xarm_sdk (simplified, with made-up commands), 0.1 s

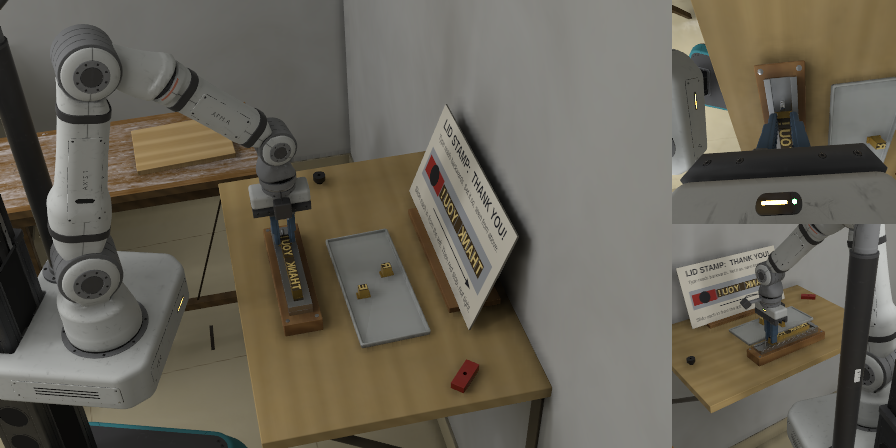R 385 183 64, 0 0 -100, 95 32 0, 17. Camera 725 -1154 1242, -13 75 -64, 99 13 -5
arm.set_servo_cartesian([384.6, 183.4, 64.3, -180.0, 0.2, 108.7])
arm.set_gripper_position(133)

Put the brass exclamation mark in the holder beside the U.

arm.set_servo_cartesian([388.6, 169.2, 64.1, -180.0, 0.3, 108.7])
arm.set_gripper_position(2)
